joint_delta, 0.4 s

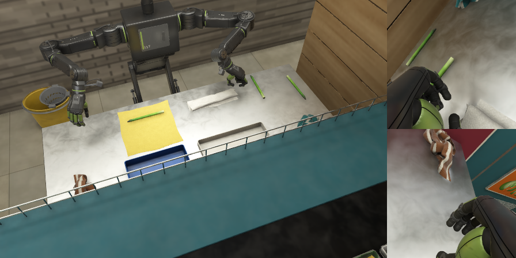R joints 95 89 -90 117 -120 74 -120, 434 -458 966, 1 -1 -100, 87 -49 1, 42, tips 15 18 125, 21 75 126, 4 75 125, -13 76 122, -27 78 109. L joints 98 63 -103 120 -121 102 -60, 435 351 921, -1 0 -100, -42 -91 1, 13, tips 18 -27 106, 17 -67 108, 7 -44 74, -10 -40 66, -21 -39 59. Torso joints 377. Base. Camera 1621 -279 2164, -61 19 -77, 33 94 -2

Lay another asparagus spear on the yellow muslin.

R497500497501496496503501i500500500m500500500r500500500l500500500 L505581484428487487483501t500500500i500500500m500500500r500500500l501500500 T503 B500500500
